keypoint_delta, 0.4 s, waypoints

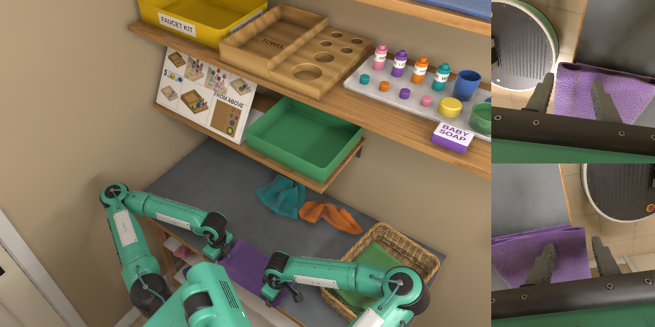R 49 1318 654, -6 100 3, -61 -2 -79, 50. L -134 1319 799, 5 100 -4, 61 0 80, 50. Base. Camera 1362, -3 71 70, 100 4 0

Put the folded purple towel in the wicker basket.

R500497499497501498497500498 L500498499498500498498499498 B500500500
